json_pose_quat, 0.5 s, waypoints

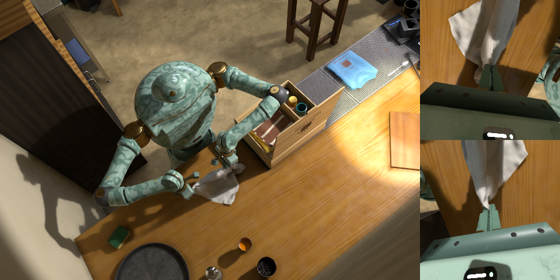R 421 -198 118, 4 21 -98, 100 0 4, 2. L 420 5 102, 4 -21 -98, -100 1 -4, 3. Base. Camera 1007 -249 1650, -43 16 -89, 60 79 -15
{"right": {"position": [0.421, -0.198, 0.118], "rotation": [0.061, -0.702, -0.704, -0.090], "gripper": 0.002}, "left": {"position": [0.420, 0.005, 0.102], "rotation": [0.058, 0.700, -0.707, 0.088], "gripper": 0.003}, "base": [0.000, 0.000, 0.000]}

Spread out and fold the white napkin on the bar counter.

{"right": {"position": [0.420, -0.199, 0.118], "rotation": [0.059, -0.701, -0.705, -0.093], "gripper": 0.000}, "left": {"position": [0.417, -0.003, 0.052], "rotation": [0.039, 0.704, -0.706, 0.067], "gripper": 0.006}, "base": [0.000, 0.000, 0.001]}
